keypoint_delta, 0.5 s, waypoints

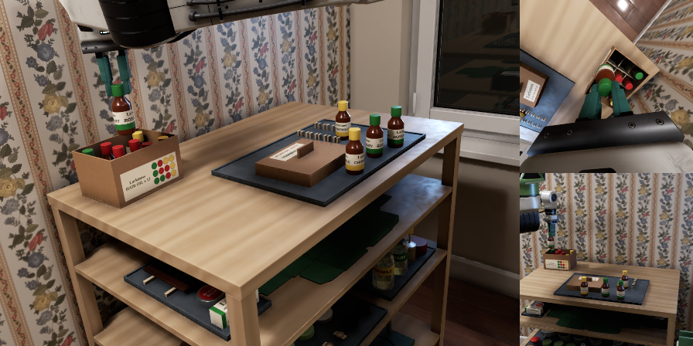R -290 178 921, 1 100 0, -99 1 -13, 23. Base. Camera 412, -3 38 92, 100 8 0

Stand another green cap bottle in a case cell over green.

R469527488476500498521499504 B500500500
